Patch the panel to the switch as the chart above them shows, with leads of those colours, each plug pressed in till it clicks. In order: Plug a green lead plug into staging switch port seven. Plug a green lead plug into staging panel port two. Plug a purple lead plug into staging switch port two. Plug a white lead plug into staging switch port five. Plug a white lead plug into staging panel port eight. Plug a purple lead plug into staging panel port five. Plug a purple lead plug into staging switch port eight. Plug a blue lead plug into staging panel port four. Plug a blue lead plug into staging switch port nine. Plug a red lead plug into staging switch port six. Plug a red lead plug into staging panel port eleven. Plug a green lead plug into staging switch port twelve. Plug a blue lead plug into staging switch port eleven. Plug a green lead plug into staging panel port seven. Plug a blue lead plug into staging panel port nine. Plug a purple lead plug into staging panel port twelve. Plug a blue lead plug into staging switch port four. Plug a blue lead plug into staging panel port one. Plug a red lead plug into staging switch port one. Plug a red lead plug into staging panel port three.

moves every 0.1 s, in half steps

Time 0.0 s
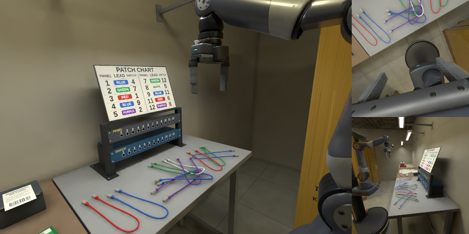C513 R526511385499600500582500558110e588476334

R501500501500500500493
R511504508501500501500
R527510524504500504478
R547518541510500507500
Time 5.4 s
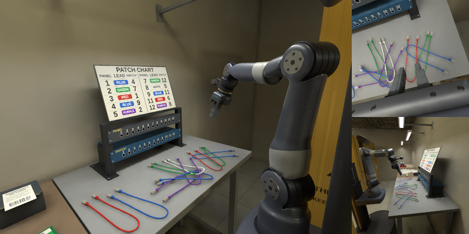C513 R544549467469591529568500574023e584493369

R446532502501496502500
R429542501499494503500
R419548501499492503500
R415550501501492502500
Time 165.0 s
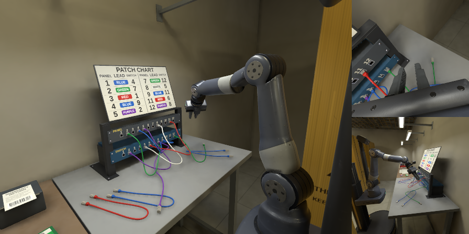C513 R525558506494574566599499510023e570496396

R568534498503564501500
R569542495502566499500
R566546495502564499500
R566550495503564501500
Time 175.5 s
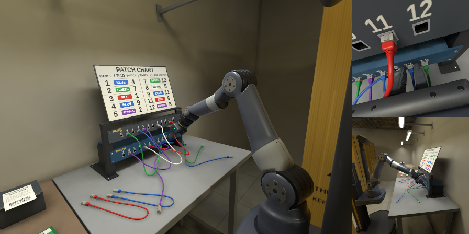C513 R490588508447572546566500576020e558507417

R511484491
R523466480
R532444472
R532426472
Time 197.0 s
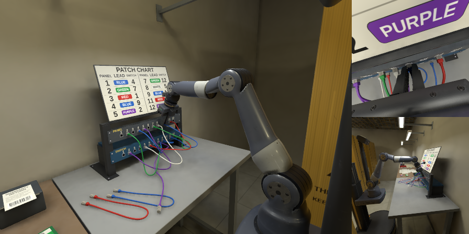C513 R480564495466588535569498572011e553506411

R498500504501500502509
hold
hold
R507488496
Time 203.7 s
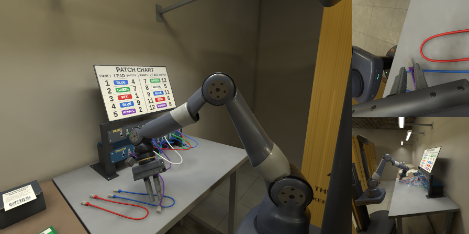C513 R480604385523585453406532510018e534509390

R513528498496504505500
R512526500
R507514500
R507514500502500499482
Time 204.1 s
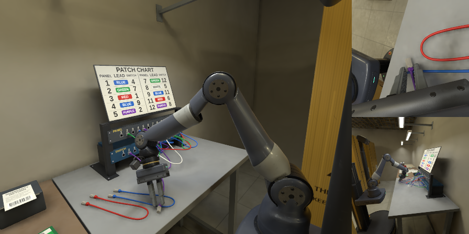C513 R481607385520585451405529511018e534509391

hold
R508512497
hold
hold
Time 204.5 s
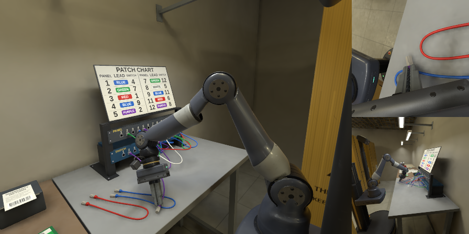C513 R482607385520585451405529512004e534509391

hold
hold
hold
hold
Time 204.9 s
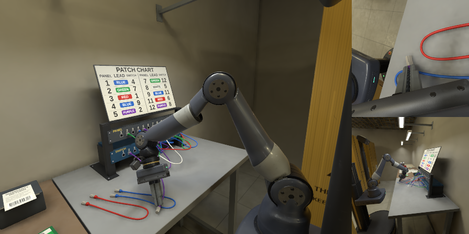C513 R482607385520585451405529512004e534509391

R505508497501500497515
R503504498
R498500497
R494498494501500502500
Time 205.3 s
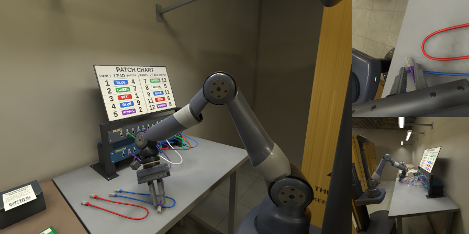C513 R482607385521585451405530512018e534509391

R496492493
R496486493
hold
hold
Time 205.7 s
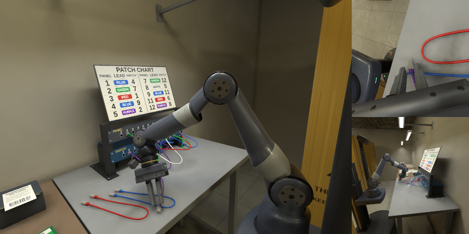C513 R481605383521585452405530512019e535508390

hold
R502500499498500494500
R501502497497498488500
R501506497498498482500
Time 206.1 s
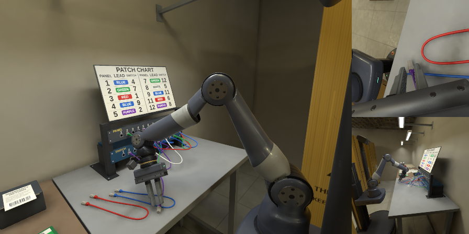C513 R481605383525583451407534511019e532510390

R502506496497498478500
R501506494497498481500
R502506496497498485500
R506508498499500491500
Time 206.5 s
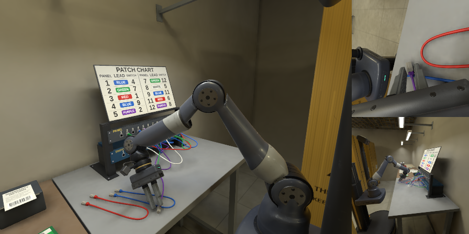C513 R480607382537578450412547509019e526515391

R509512499499500496500
hold
hold
R509508499500498512504
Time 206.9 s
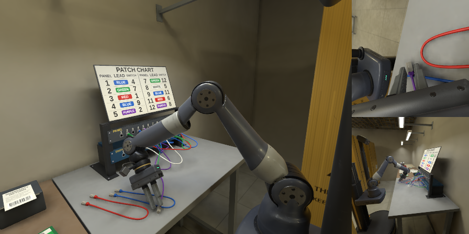C513 R480607382538578449413548509019e525516391

R509504499501498528500
R509504499502498532500
R506506498504500528500
R504506499502500518500
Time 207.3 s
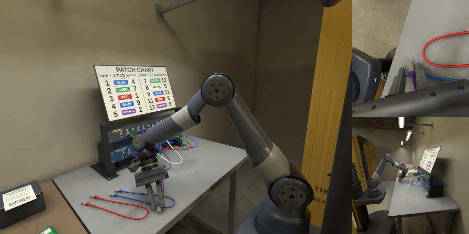C513 R482608382521585451405529509022e534509390

hold
R502504499
hold
R502504499500500500497
hold
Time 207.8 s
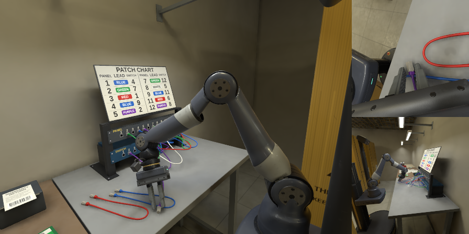C513 R481608382518585451404526509019e535508390

R504502499500500500497
hold
R503502498500500500497
hold
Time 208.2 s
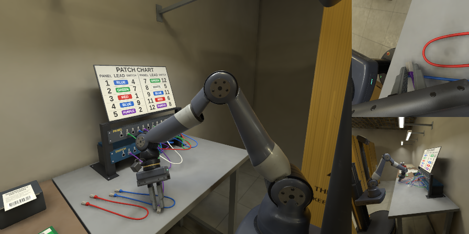C513 R482608382518585451404525509015e535508390

R503502501
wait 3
R503502501503500515500
R503504501504500528500
R503506501503500534500
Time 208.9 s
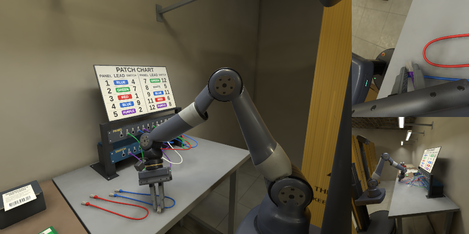C513 R482609382509587452402515509015e539506389

R501506502504500531496
R501504502503500519509
R503504501502498506497
hold
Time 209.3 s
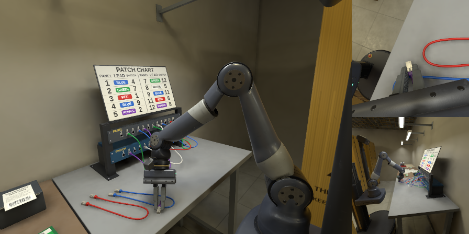C513 R482609382495588454400499509012e544503388

R502504499499500498500
hold
hold
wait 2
R503502501500500500494
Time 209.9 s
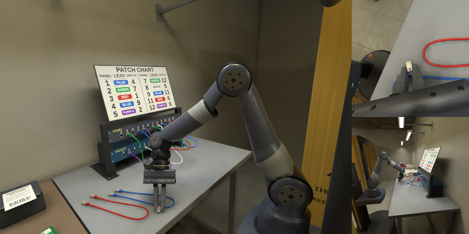C513 R482609382496588453400500509011e544503388

R503502501500500500494
R503502501500500500494
hold
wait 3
R503500501501500497510
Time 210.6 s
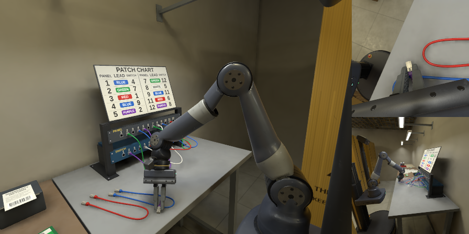C513 R482609382495588453400499509011e544503388

R503500501501500497504
R502500503
R502500511
R503500515
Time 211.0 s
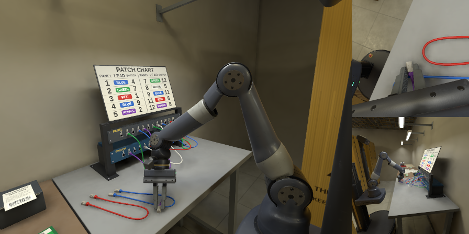C513 R482609383496588453400500509015e544503388

hold
hold
R503500501500500500493
R503500501500500500493
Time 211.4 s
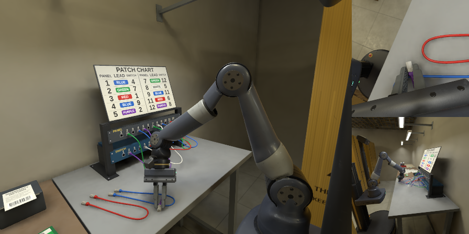C513 R482609384496588453400500509011e544503389

R503500501500500500493
R503500501500500500494
R503500501500500500495
R503500501500500500495
hold
hold
R500500500
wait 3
R503480505500504500500
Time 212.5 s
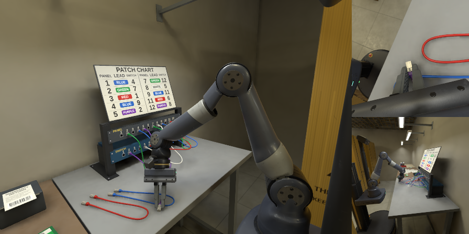C513 R482609384496588453400500509011e544503389

R504456514502508499500
R507434522501514497500
R508420526499518498500
R509416532499524498500
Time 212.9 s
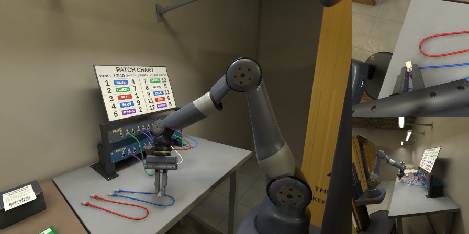C513 R483596388492588454402501519011e552499387

R511418538501530497500
R514420546500536500500
R516422549500540500500
R514426551500540500500
